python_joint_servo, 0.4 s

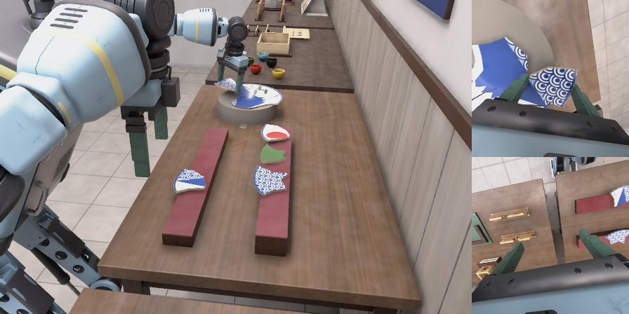R joints 141 56 -77 120 -61 110 -110, 376 -254 309, 0 0 -100, 0 100 0, 110. L joints 126 81 -104 71 87 -92 40, 414 681 84, -14 9 -99, -76 63 16, 83. Torso joints 397. Base. Camera 543 -831 625, -6 87 -49, 100 7 2
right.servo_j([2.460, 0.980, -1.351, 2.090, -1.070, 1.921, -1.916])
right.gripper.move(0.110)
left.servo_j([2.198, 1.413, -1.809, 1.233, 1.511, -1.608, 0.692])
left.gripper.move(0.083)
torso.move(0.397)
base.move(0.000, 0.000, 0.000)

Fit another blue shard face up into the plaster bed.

left.servo_j([2.177, 1.405, -1.815, 1.232, 1.508, -1.586, 0.685])
left.gripper.move(0.072)
